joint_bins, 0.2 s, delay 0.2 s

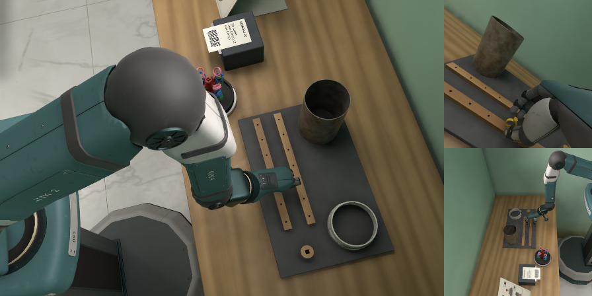R joints -3 59 125 -47 10, 525 47 52, 12 11 -99, 99 -8 11, 22, tips 15 28 124, 24 65 125, 6 65 125. Torso joints 791. Base. Camera 418 -187 945, 1 36 -93, 97 -22 -8

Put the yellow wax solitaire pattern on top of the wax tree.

128 128 128 128 128 54 128 130 128 128 126 128 128 126 128 128 128 128 128
